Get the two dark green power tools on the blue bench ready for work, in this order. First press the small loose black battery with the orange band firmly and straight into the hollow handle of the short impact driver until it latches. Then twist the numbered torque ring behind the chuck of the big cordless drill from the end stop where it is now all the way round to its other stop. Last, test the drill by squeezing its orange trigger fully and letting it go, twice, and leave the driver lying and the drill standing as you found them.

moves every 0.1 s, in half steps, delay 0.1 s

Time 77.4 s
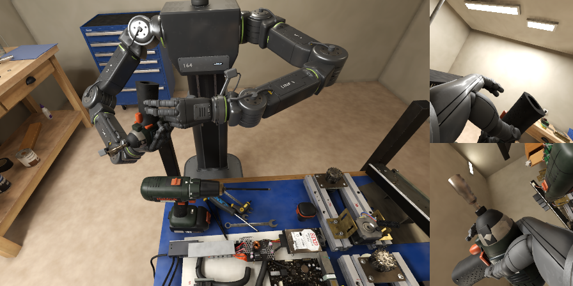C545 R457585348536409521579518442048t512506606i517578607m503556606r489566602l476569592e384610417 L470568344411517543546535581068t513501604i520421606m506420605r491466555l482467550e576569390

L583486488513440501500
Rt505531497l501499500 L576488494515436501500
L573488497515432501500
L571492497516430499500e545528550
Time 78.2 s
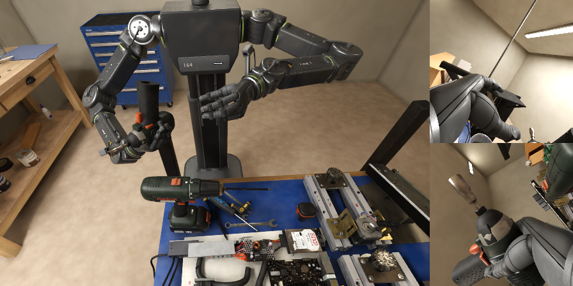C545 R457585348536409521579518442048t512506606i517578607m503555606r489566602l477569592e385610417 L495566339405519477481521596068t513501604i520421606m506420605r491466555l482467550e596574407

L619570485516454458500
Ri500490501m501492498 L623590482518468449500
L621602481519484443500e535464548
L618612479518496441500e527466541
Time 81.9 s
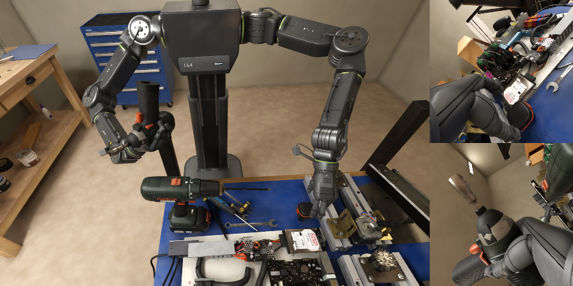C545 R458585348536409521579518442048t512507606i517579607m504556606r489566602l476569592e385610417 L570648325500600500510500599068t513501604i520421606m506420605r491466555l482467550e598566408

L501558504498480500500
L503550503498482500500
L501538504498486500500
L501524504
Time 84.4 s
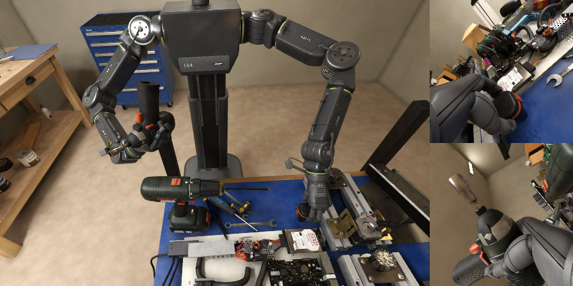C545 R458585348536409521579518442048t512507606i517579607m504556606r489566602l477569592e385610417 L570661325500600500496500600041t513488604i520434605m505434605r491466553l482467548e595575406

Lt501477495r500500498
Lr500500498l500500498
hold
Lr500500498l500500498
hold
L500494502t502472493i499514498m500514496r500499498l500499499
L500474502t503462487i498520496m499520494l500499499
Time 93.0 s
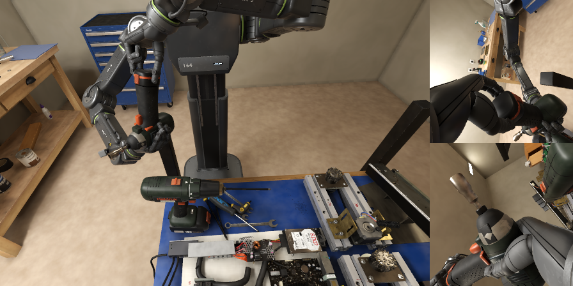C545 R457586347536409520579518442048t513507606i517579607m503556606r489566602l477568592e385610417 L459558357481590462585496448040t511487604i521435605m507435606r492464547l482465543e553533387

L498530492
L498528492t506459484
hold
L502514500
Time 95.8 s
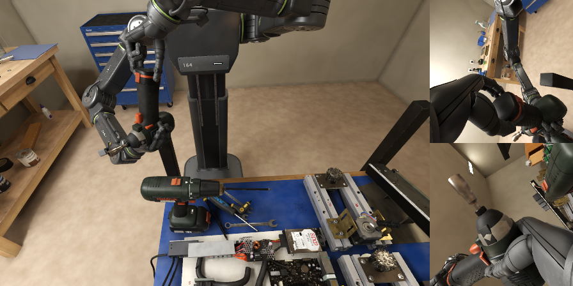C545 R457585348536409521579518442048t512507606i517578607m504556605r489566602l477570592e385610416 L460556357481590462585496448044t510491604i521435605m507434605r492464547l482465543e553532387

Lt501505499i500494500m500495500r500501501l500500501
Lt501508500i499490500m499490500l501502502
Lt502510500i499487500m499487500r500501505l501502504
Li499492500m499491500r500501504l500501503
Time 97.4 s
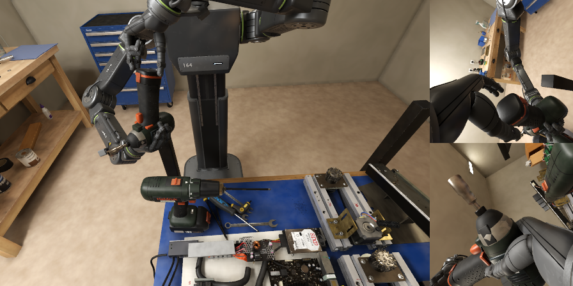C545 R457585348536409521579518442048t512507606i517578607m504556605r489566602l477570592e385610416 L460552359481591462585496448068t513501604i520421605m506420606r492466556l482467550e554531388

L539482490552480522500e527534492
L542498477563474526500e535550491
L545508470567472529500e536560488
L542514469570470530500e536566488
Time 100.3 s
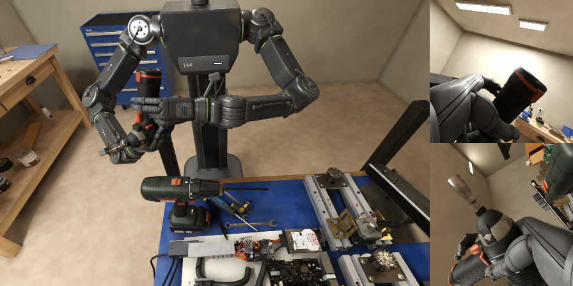C545 R457585348536409521579518442048t512507606i517578607m504556605r489566602l476570592e385610417 L458572352414517548550541576065t513499604i520422605m506421606r492466556l482467550e565594392

Lt500495500i500505500m500505500
Lt500495500i500505500m500505500
Rl501499500 Lt500495500i500505500m500505500
Lt500495500i500505500m500505500
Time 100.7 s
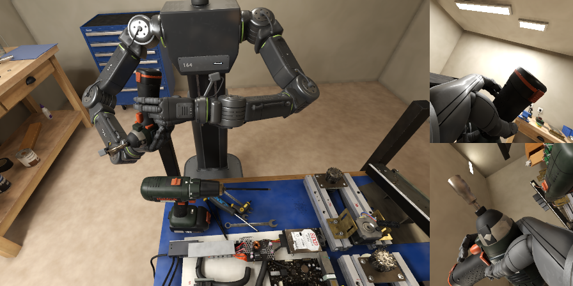C545 R457585348536409521579518442048t512507606i517578607m504556605r489566602l476570592e385610417 L458572352414517548550541576052t513493604i520428605m506427606r492466556l482467550e565594392

Lt500495500i500505500m500505500
Lt500496500i500505500m500505500
Lt500501500i500502500m500506500
Li500499500m500506500
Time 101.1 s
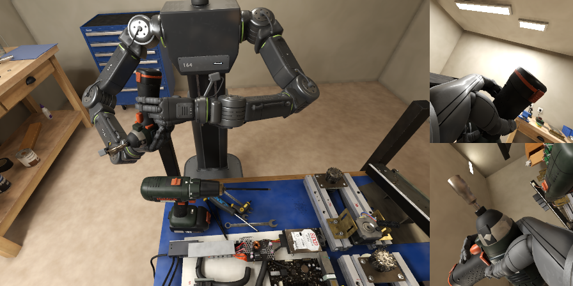C545 R457585348536409521579518442047t512507606i517578607m504556605r489566602l477569592e385610417 L458572352414517548550541576043t513489604i520433605m506433606r492466556l482467550e565594392

Lt500494500i500503500m500503499
Lt502476496i499511499m499509497r500500498l500500499
Lt503463489i498518496m499516494l500500498
Lt504461486i498520495m499519493r500500497
Lt504460485i498522494m499521492l501500498
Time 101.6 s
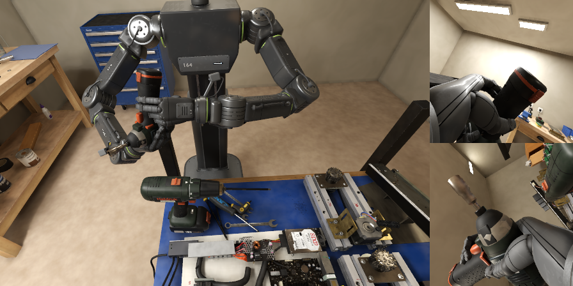C545 R457585348536409521579518442047t511507606i517578607m504556605r489566602l477569592e385610417 L458572352414517548550541576040t513487604i520434605m505435605r492466554l482467549e565594392

Rl499499500 Lr500500498l501500498
Lr500500498
Lr500500498l500500498
hold
Lr499500498l500500498
Rt503517500i500494501m500495498
Rt500499500i500501500m500499500 Lt503461485r500500498
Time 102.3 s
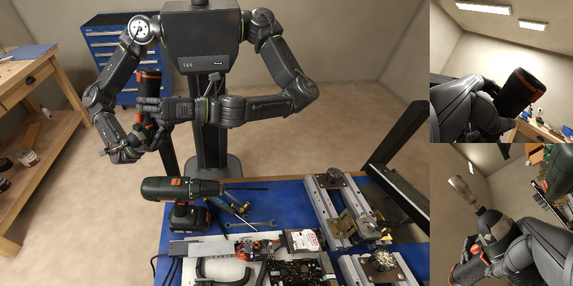C545 R457585348536409521579518442048t512507606i517578607m504556605r489566602l476569592e385610417 L458572352414517548550542576039t513486605i519435605m505436605r492466550l482467545e565594392

Rm500501500r500501500l500501500
Rt500499500i500499500m500501500r500502500
Rt500500501m500502500r500503500l500503500
Rt500499501m500503500r500504500l500504500 Li499521495m500520493r500499499l500499499
Rt501493499i500502499m500512499r500513500l499512497
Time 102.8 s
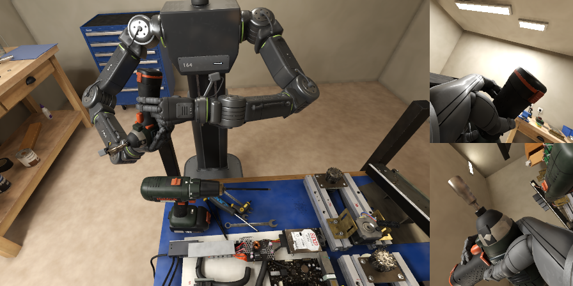C545 R457585348536409521579518442056t511501606i517581607m503558606r489568602l476571592e385610417 L458572352414517548550541576039t512487605i519435605m505436605r492466549l482467544e565594392

Rt502493498i501505498m500520499r500518501l500517493
Rt502494498i501507498m500522500r500514500l500515492
Rt502495498i501508497m500520500r500507500l502508495 Lr499499499l500499500
Rt501496499i501508497r500504500l501501499
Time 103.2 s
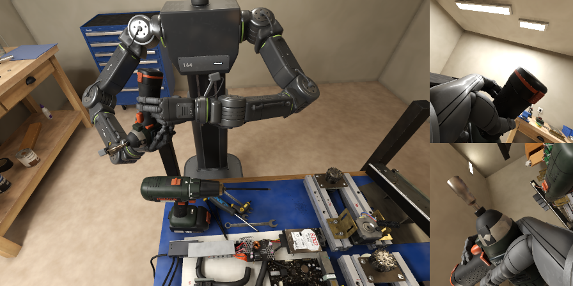C545 R457585348536409521579518442078t512491603i517585606m503578605r489586603l475588586e385610417 L458572352414517548550541576039t512487605i520436605m505436605r492465548l482466543e565594392

Rl500499501
hold
Ri500503499
Rt500502500
hold
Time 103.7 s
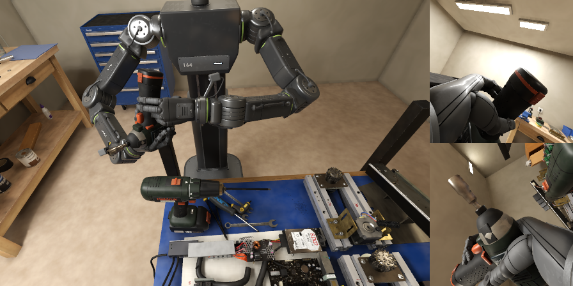C545 R457585348536409521579518442081t513486602i518592603m503590605r489590602l476588586e385609417 L458572352414517548550541576039t511488605i520436605m505437605r491464547l482465543e565594392

Rt500502500i500499500
Rt500502501 Lt505459484
Rt500503501i499498501
Rt500504501
Rt500504501i499498501
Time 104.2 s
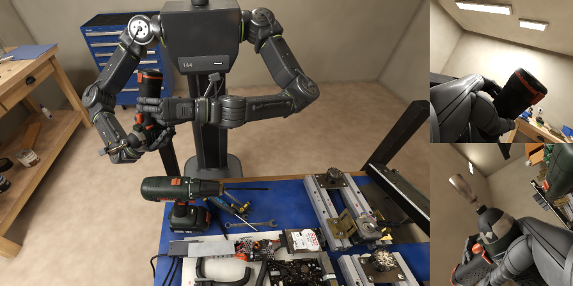C545 R457585348536409521579518442081t513489603i518592603m503590605r489590602l476588585e384609417 L458572352414517548550541576039t511488605i520436605m505437605r491464547l482465543e565594392

Ri500497501
Rt500502500
Rt500502500
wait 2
Rl501499500 L504486507t506459485m499519494
L507472513
L513448524
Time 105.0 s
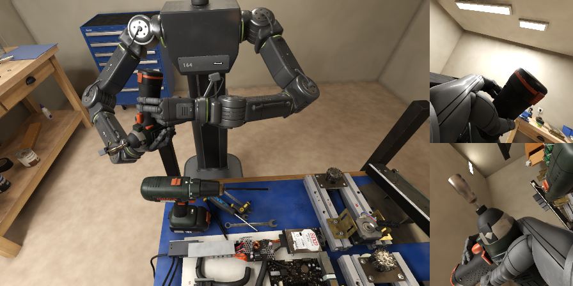C545 R457585348536409521579518442081t513494603i517589604m503590605r489590602l476588586e384609417 L458572352414517548550541576039t511488605i520436605m505437605r491464547l482465543e565594392

Rt500499500l500499501 L517424533
Rt500496500 L529408539502498502500
Rl500500501 L544408542506494501500e562426503
Rl499501499 L563430538515486503500e582428521
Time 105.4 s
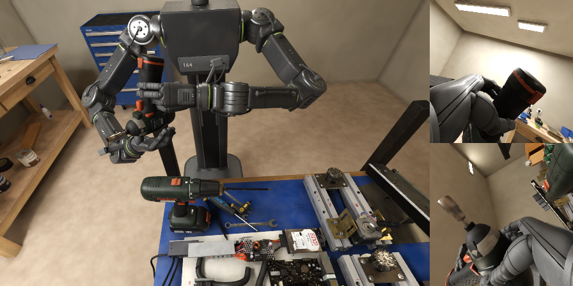C545 R457584348536409521579518442081t513492603i517589604m503590605r489590602l477587586e384609417 L460563356414517548550541576039t511488605i520436605m504437606r491464547l482465543e569588391

Rt500499500 L584462529525478503500
L598494520534472505500
L605514513538468504500
R490496502 L606526510540466504500t507459484i498520495
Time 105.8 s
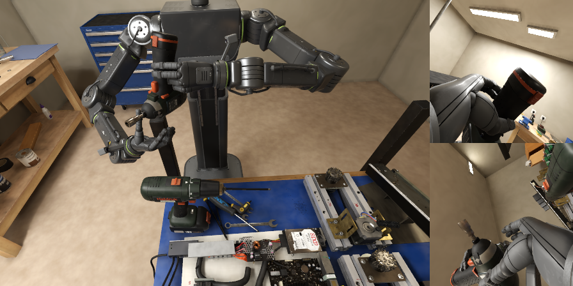C545 R457584348536409521579518442081t513489603i517589604m503590605r489590602l477585587e384609417 L471555360409511540542532585039t511488605i520436605m504437606r491464547l482465543e584577397

R470492502 L604530509540466504500
R439488501 L604534509540466504500
R410484501 L606538508537466502500
R389480499 L613548505537464500500
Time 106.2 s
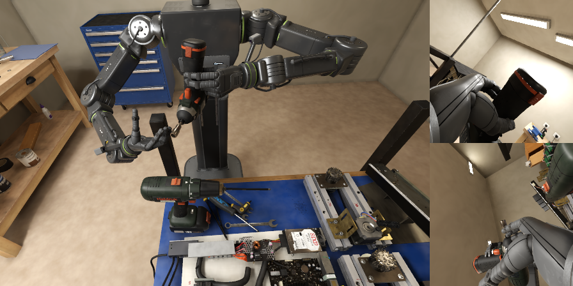C545 R454584348536409521579518442081t513489603i517589604m503590605r489590602l477585587e382608418 L488560361403502524524513596039t511487604i519436605m504437606r491464547l482465543e600569410

R377478497e455456520 L624560505534462497500
R385480498e463458516 L631578501529462494500
R406482499e471464510 L635594500520464490500
R435488502 L626606498511468483500
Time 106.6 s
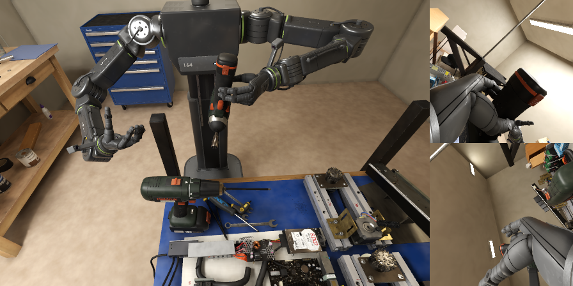C545 R436581347537409521579519442081t513489603i517589604m503590605r489590602l477585587e375602421 L506569360400499503503494600039t510487604i519435605m504436606r491464547l482465543e610564427

R464492502 L613608494502474479500e519528582
L597606494497478478500e512528565
L584604492491484475500t510460484m501520492e506530548
L576604492486486474500e503526532
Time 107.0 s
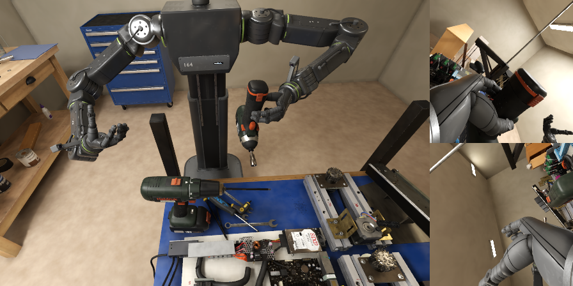C545 R428579347536409521579519442081t513489603i517589604m503590605r489590602l477585587e373599422 L525586359401508487486490599039t509487604i519435605m504436606r491464547l482465543e614568442

L572604493482490473500e500522520
L574614493480490472500
L578626492477490470500
L578638490477490468500
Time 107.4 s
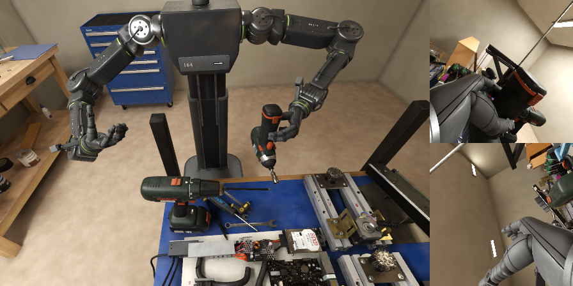C545 R428579346536409521579518442081t513489603i517589604m503590605r489590602l477585587e373599422 L537603357404520479478501598039t510487604i519435605m506436606r491464547l482465543e614572446

L576642490477492470500
L563646489482492473500t509460484
L551642489486494481500
L533620491
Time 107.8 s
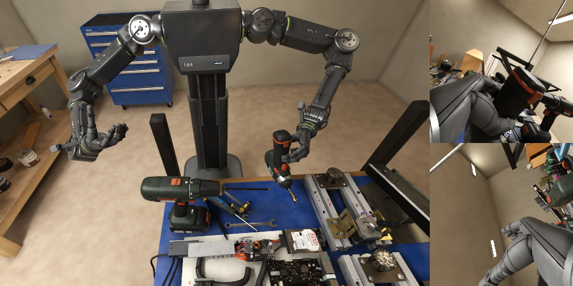C545 R428579346536409521579518442081t513489603i517589604m503590605r489590602l477585587e373599422 L550627354410532471475517595039t512487604i519435605m506436606r491464547l482465543e613579445

L517594494496498493500
L501570494502500489500
L487554495506502480500
L472536492511502467500
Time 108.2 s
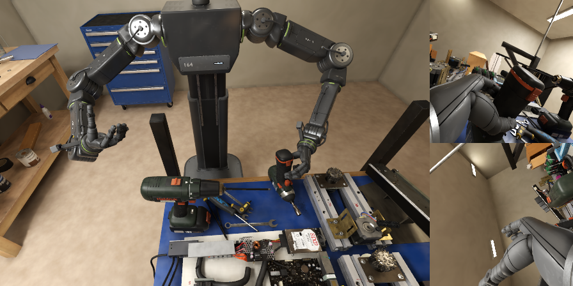C545 R428579346536409521579518442081t513489603i517589604m503590605r489590602l477585587e373599422 L554645352412536469475521595039t514487605i519435605m506437605r491464547l482465543e609588440

L459520488515504456500
L455508489517506454500
L458506493516506458500t503460484m498519493
L462506494514508462500
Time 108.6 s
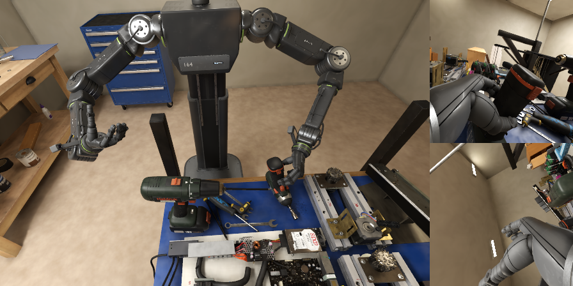C545 R427579347536409521579518442081t513489603i517589604m503590605r489590602l477585587e373599422 L549650350420554473481519596039t516487605i520435605m506437605r491464547l482465543e608591439

L469508496513506465500e458596544
L469514496516506458500
L464520493517504445500
L457524489521504434500
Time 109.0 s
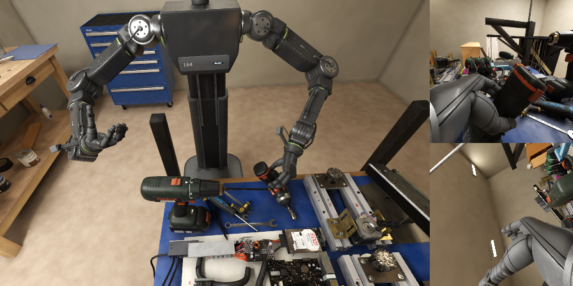C545 R427579347536409521579518442081t513489603i517589604m503590605r489590602l477585587e373599422 L542653350433572481489515598039t514487604i519435605m505436605r491464547l482465543e602603444

L452528488520506428500
L451532490519506426500
L452536494519508426500
L456540497518508429500t504460485
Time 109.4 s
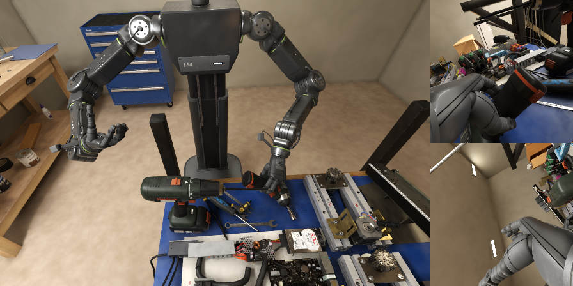C545 R428579346536409521579518442081t513489603i517589604m503590605r489590602l477585587e373599422 L536659348463592492497507600039t514487604i519435605m505436605r491464547l482465543e592614439

L463538498517508433500e435520424
L469534500514506440500e441512433
L476528501512506448500e447508442
L484520503509504463500e461506459
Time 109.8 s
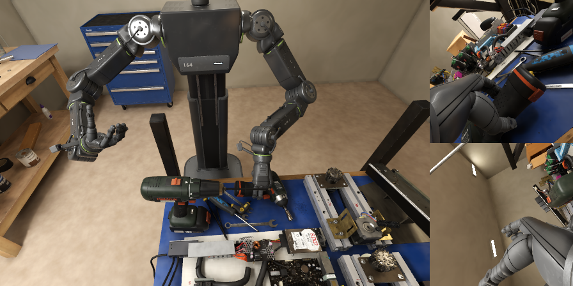C545 R427579346536409521579518442081t513489603i517589604m503590605r489590602l477585587e373599422 L531666348499600502502498600039t514487604i519435605m504436605r491464547l482465543e582618428

Lt502460484
hold
hold
hold
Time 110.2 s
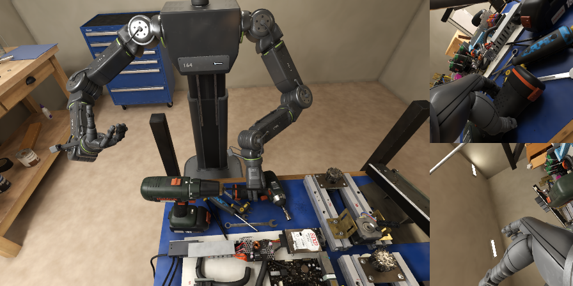C545 R427579346536409521579518442081t513489603i517589604m503590605r489590602l477585587e373599423 L529669348515599505503494600039t514487604i519435605m504437605r491464547l482465543e577619423

hold
hold
Lt500460484
L502496500
hold
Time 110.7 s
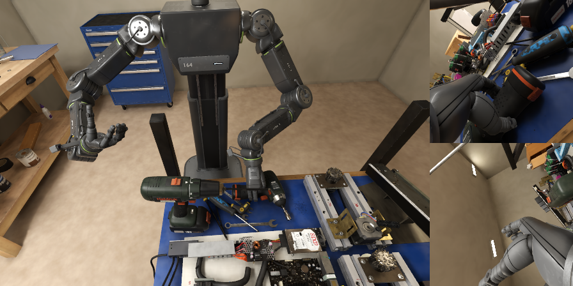C545 R427579346536409521579518442081t513489603i517589604m503590605r489590602l477585587e373599422 L529669348515599505503494600039t514487604i519435605m504437605r491464547l482465543e577619423

hold
L500494500
hold
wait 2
L500498502t500472492i500514497m501513496
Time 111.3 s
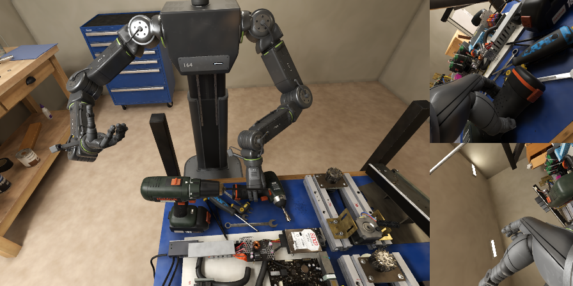C545 R427579346536409521579518442081t513489603i517589604m503590605r489590602l477585587e373599422 L529669347515599505503494600039t513487604i519435605m504436605r491464547l482465543e577619423

Lt500493499i500503499m500503499
Lt500501500i500499500m500499500
Lt500501500i499499500m499499500
Lt499501500i499498500m499498500
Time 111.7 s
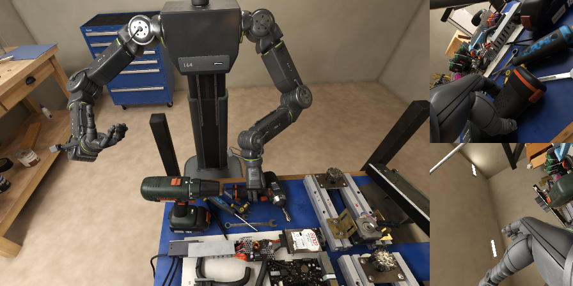C545 R427579346536409521579518442081t513489603i517589604m503590605r489590602l477585587e373599422 L529669347515599505503494600043t513490605i519433605m505435606r491464547l482465543e577619423

Lt500501500i500498500m500498500
Lt500506499i500494500m500494500r500500501l500500501
Lt500509500i501489500m501490500r500503503l500501503
Lt500510500i501488500m501489500r500501505
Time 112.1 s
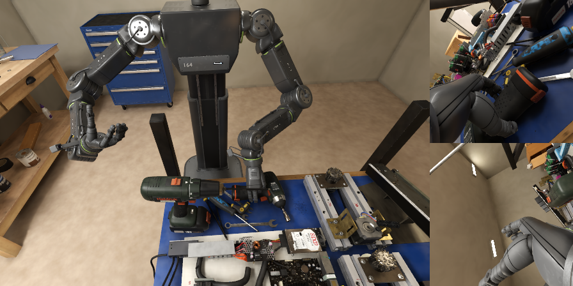C545 R427579347536409521579518442081t513489603i517589604m503590605r489590602l477585587e373599422 L529669347515599506503494600052t513494604i519428605m504430606r491465548l482465543e577619422

Lt500505500i501494500r500501503l501502504
Li501500500r500500502l500500503
Li500502500r500500502
Ll500500501
Lr500500502l500500501
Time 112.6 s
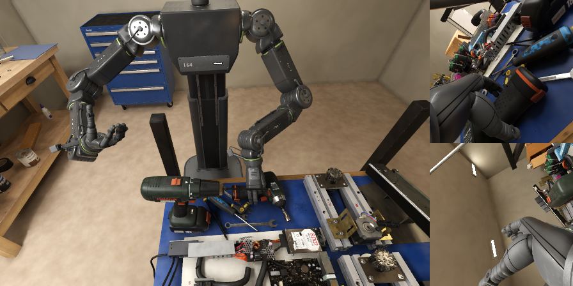C545 R427579347536409521579518442081t513489603i517589604m503590605r489590602l477585587e373599422 L529669347515599506503494600067t513500604i520421605m505421606r491466553l481466548e577619422

hold
Lr500500502l501500501
Ll501501501
hold
L500494502
L498474500
L492448500498500500500
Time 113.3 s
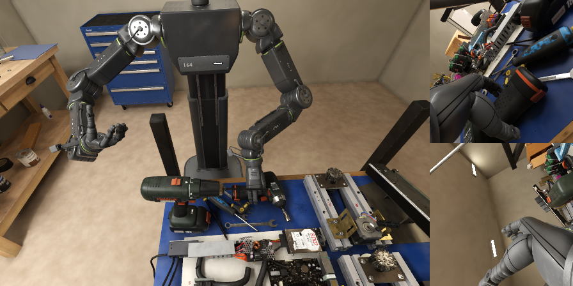C545 R427579347536409521579518442081t513489603i517589604m503590605r489590602l477585587e373599422 L529668347515599506503494600066t513500604i520421605m505421606r491466555l482467550e577619422

L485418499494502501500
L475394499487504505500e519466472
L464376502474506512500e524464479
L452370506461508517500e527472490
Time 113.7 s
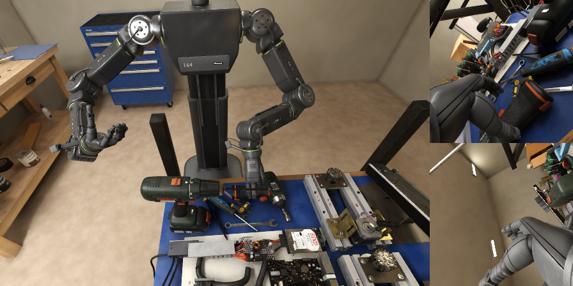C545 R427579347536409521579518442081t513489603i517589604m503590605r489590602l477585587e373599422 L526656347514599501504498600066t513500604i520422605m505421606r491466555l482467550e578617420

L445372512449512521500
L441376512442514525500
L439384511438514527500
L436394507436514528500
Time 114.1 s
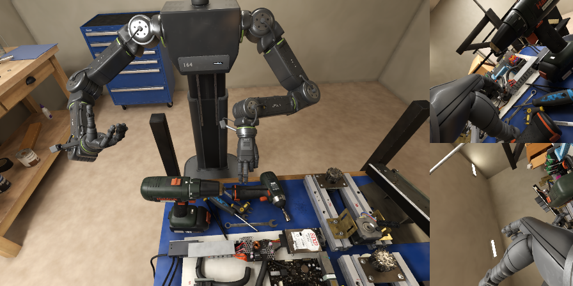C545 R427579347536409521579518442081t513489603i517589604m503590605r489590602l477585587e373599422 L517636347503597474509526596067t513500604i520421605m505421606r491466555l482467550e582614420

L434408500434514528500
L431422494434516528500m500501500
L429438484434516528500e468536523
L427456475434516528500e454544524
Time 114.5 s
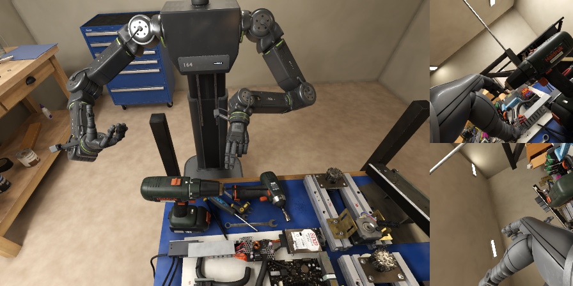C545 R427579347536409521579518442081t513489603i517589604m503590605r489590602l477585587e373599422 L506621345486581443509558581066t513500604i520422605m505421606r491466555l482467550e580617424

L425478465432516529500e434552526
L426494460436514526500
L435504465445514520500
L449508474460510515500
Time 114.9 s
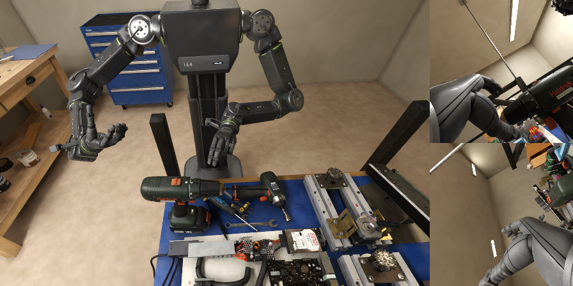C545 R427579347536409521579518442081t513489603i517589604m503590605r489590602l477585587e373599422 L494615339471553421504584555066t513500604i520422605m505422606r491466555l482467550e572625427

hold
L487506497489504504500
L498502500
hold
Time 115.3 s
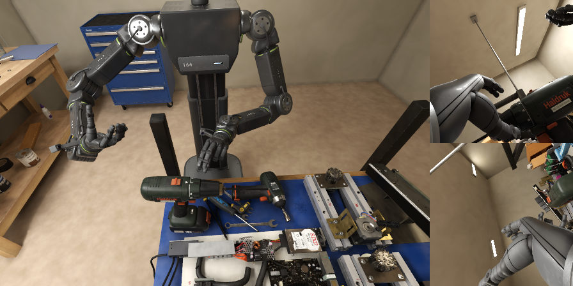C545 R427579347536409521579518442081t513489603i517589604m503590605r489590602l477585587e373599422 L489616336465541415501590543066t513500604i520422605m505422606r491466555l482467550e563630430

hold
L494508481
L485518458
L477526439502498502500
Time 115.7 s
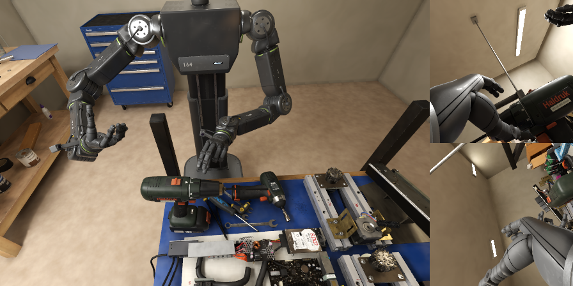C545 R427579347536409521579518442081t513489603i517589604m503590605r489590602l477585587e373599422 L489616334465540415501591542066t513500604i520422605m505422606r491466555l482467550e562630430

L477526438
L482518455
hold
hold
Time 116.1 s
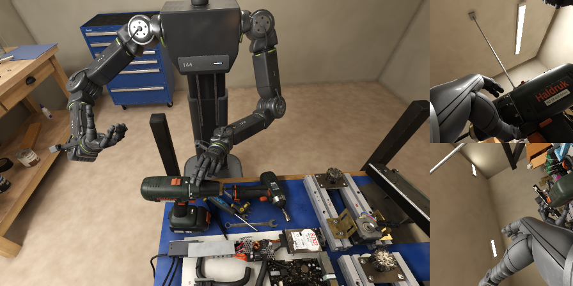C545 R427580346536409521579518442081t513489603i517589604m503590605r489590602l477585587e373599422 L485620325465541415501590543066t513500604i520422605m505422606r491466555l482467550e555630425

L502500502
L502500502
hold
hold
Lt500493501i500505500m500505500
